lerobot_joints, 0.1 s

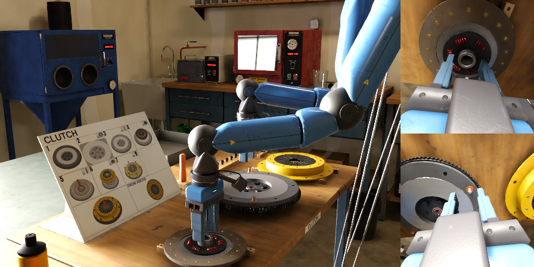R joints -5 -3 103 0 -100 34, 416 -189 935, 1 0 -100, -49 -87 0, 40. L joints 5 18 67 0 -85 -35, 535 258 878, 0 0 -100, -49 -87 0, 50. Torso joints 839. Base. Camera 488 1207 1343, 6 -97 -23, -100 -6 -1
{"right_j1.pos": -4.6, "right_j2.pos": -3.2, "right_j3.pos": 103.2, "right_j4.pos": -0.1, "right_j5.pos": -99.8, "right_j6.pos": 34.0, "right_grip.pos": 42, "left_j1.pos": 5.4, "left_j2.pos": 17.7, "left_j3.pos": 66.7, "left_j4.pos": 0.2, "left_j5.pos": -84.5, "left_j6.pos": -34.8, "left_grip.pos": 53, "t1.pos": 839.4, "forward.pos": 0.0, "left.pos": 0.0, "turn_left.pos": 0.0}

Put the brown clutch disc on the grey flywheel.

{"right_j1.pos": -3.9, "right_j2.pos": 3.5, "right_j3.pos": 98.8, "right_j4.pos": -0.1, "right_j5.pos": -102.1, "right_j6.pos": 33.3, "right_grip.pos": 42, "left_j1.pos": 5.4, "left_j2.pos": 18.3, "left_j3.pos": 63.9, "left_j4.pos": 0.2, "left_j5.pos": -82.2, "left_j6.pos": -34.7, "left_grip.pos": 53, "t1.pos": 839.3, "forward.pos": -0.1, "left.pos": 0.1, "turn_left.pos": 0.0}
